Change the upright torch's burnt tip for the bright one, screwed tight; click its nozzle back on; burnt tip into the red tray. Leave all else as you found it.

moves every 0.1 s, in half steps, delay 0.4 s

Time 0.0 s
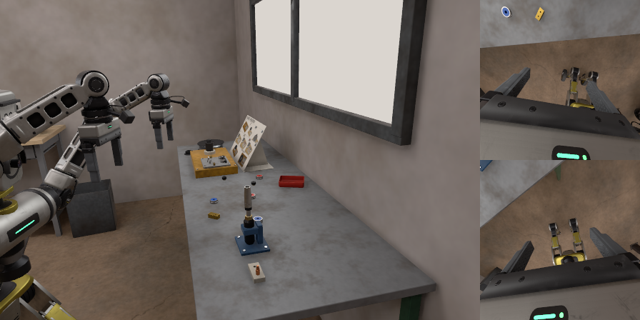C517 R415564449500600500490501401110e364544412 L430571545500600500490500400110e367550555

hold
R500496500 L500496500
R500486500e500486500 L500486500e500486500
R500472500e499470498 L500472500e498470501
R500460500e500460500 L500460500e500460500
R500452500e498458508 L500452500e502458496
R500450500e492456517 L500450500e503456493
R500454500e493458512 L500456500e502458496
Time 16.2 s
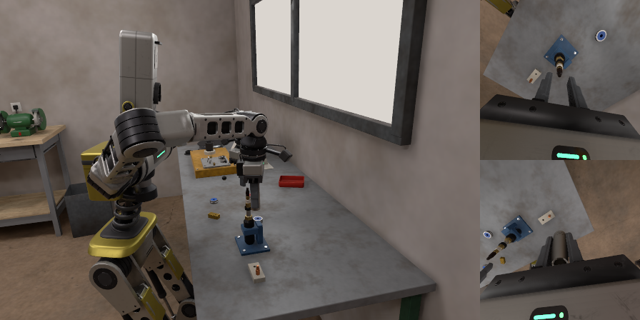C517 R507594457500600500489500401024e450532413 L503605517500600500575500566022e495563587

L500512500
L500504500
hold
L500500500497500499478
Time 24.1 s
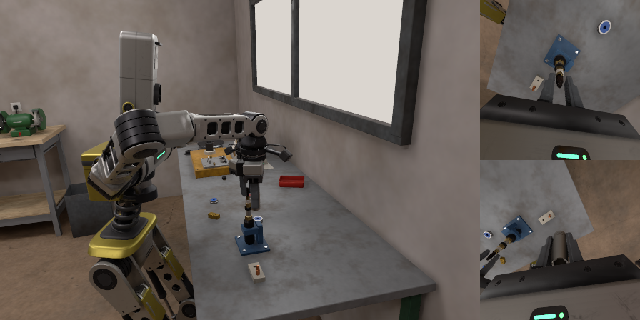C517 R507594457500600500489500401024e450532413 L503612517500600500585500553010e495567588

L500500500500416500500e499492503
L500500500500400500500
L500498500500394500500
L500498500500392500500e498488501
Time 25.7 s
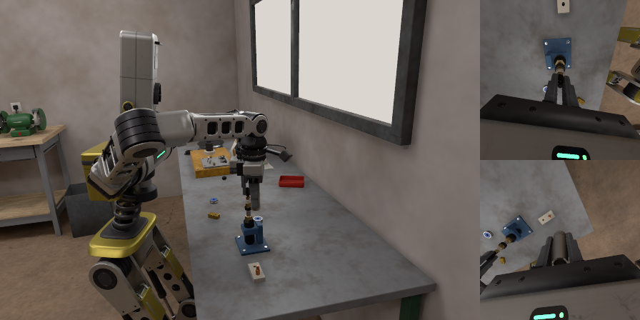C517 R508594457500600500489500401024e450532413 L503612517500600500401500488010e495562588

L502496499500392500500
L502496499500392500500
L502494499500392500500e497484499
L500494500500392500500
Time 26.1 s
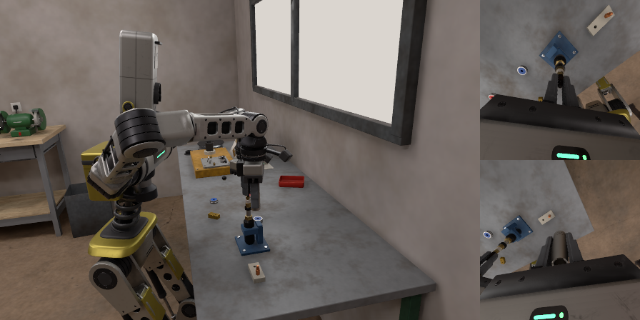C517 R507594457500600500489500401024e450532413 L503612517500600500442500418010e494559589

L500494500500392500500
L500494500500392500500e496480501
L501494502500392500500
L501494502500400500500
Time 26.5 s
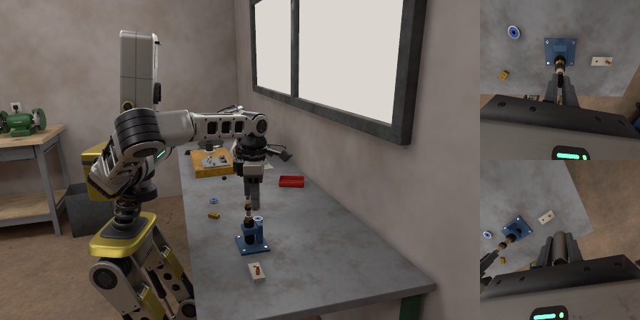C517 R508594457500600500489500401024e450532413 L503612517500600500521500402010e494557588

L501494502500438500500
L501494502500478500500
hold
hold
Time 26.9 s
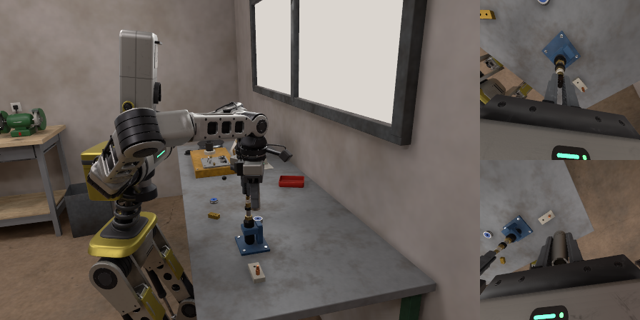C517 R508594456500600500489500401024e450532413 L503612517500600500585500448010e493554588

L501496502500504500510
L501498502500510500500
L498502501500530500500
L499502498500554500500e501502497
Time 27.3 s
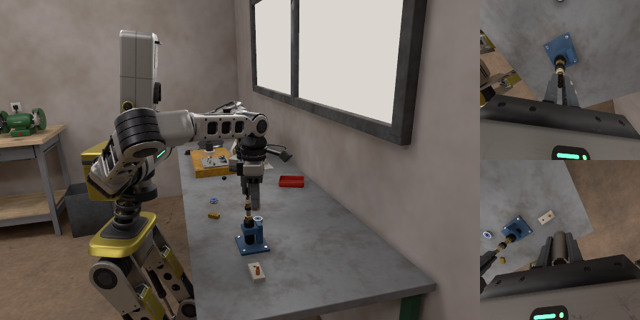C517 R508594457500600500489500401024e450532413 L503612517500600500590500456010e493554588

L500502500502580499500
L500500500502600499500
L498500501501606502500
L500502500500608500500e503512501
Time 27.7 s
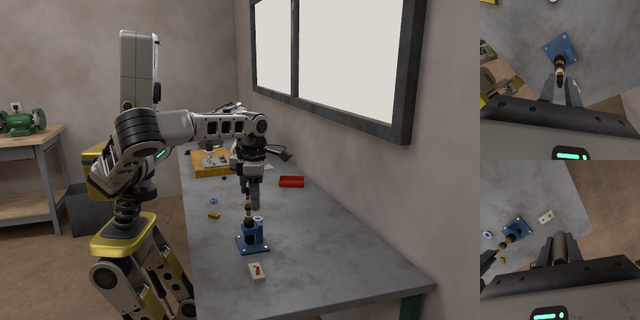C517 R507594457500600500489500401024e450532413 L503612517500600499578500437020e493554589

L500502500500608500500
L500500500500608500500
L500500500500608500500
L500500500500608500500e502508499
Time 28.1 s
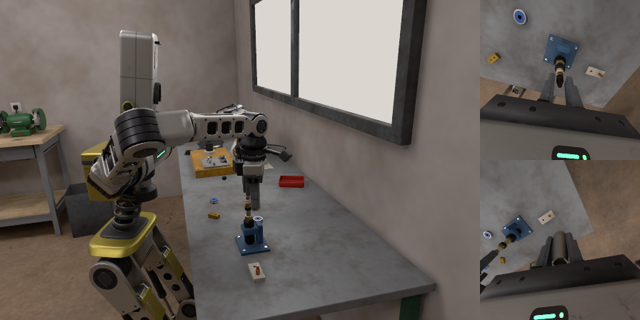C517 R508594457500600500489500401024e450532413 L503612517500600500510500400020e494557588

L500500500500608500500
L500500500500608500500
L500500500500608500500e501504497
L500500500502608499500
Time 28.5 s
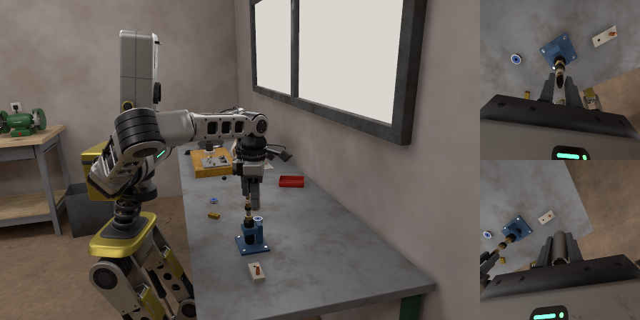C517 R508594457500600500489500401024e450532413 L503612517500600500433500426020e494560588

L498500501502608499500
L498500501500608500500
L500500500500608500500
L500500500500608500500e501506502
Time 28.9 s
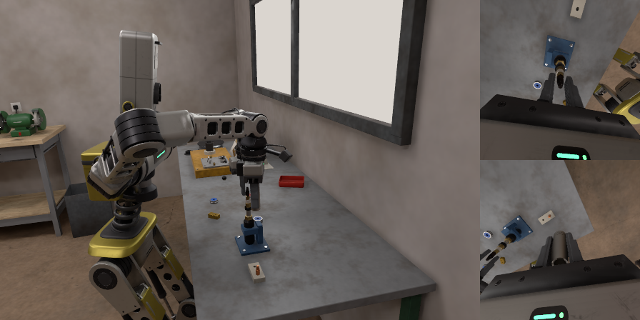C517 R507594457500600500489500401024e450532413 L503612517500600500400500499020e495561588

L500500500500608500500
L500500500500606500500
L500502500500608500500e500504500
L502500499500608500500
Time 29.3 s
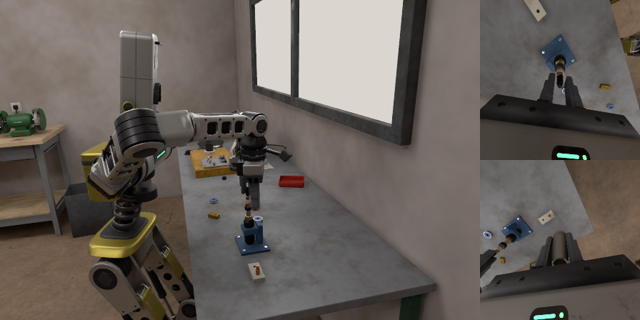C517 R508594457500600500489500401024e450532413 L503612517500600500432500574020e495564588

L500498500500608500500
L500500500500608500500
L500502500500608500500e500502500
L500500500500600500500
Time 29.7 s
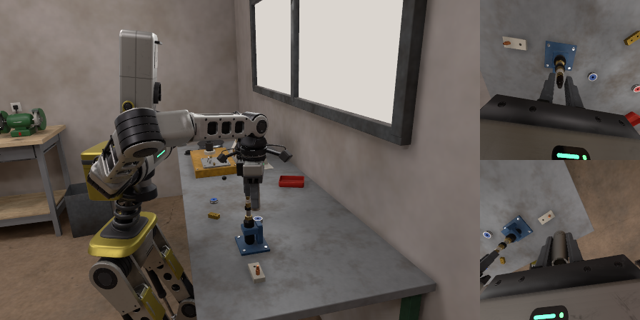C517 R507594457500600500489500401024e450532413 L503612517500600500508500600020e495565588

L500500500500562500500
L500500500500520500480
L500500500500500500500
L500500500500492500500
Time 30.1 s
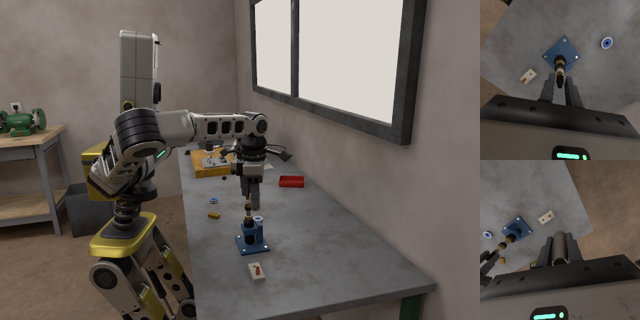C517 R507594457500600500489500401024e450532413 L503612517500600500572500570020e495566588

L500500500500470500500
L500500500500446500500
L500498500500420500500
L500498500500402500500e498488501
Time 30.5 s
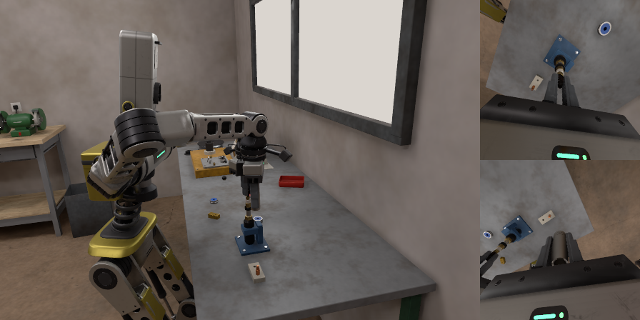C517 R507594457500600500489500401024e450532413 L503612517500600500582500558010e495567588

L500498500500394500500
L500498500500392500500
L500498500500392500500
L500498500500392500500
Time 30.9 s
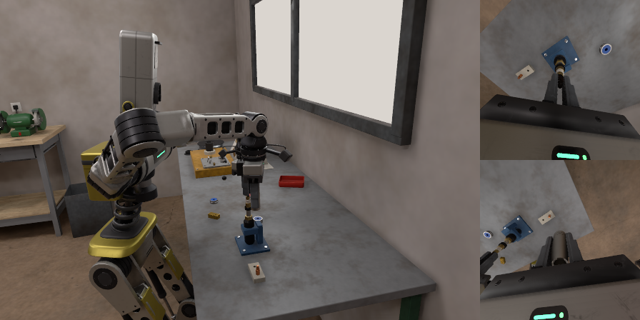C517 R508594457500600500489500401024e450532413 L503612517500600500537500593010e495566588

L500498500500392500500e498486501
L500498500500392500500
L500496500500392500500
L500496500500392500500
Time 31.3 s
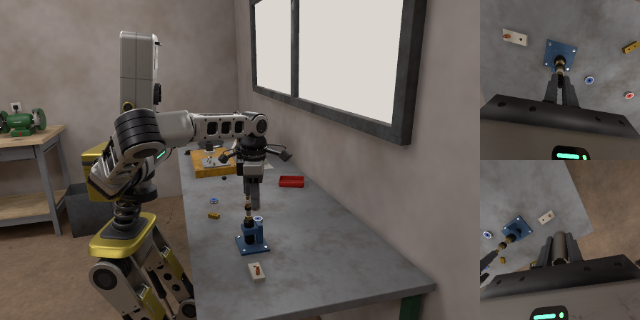C517 R508594457500600500489500401024e450532413 L503612517500600500457500590010e495565588

L500496500500392500500
L500496500500392500500e498486501
L500496500500392500500
L500496500502392499500
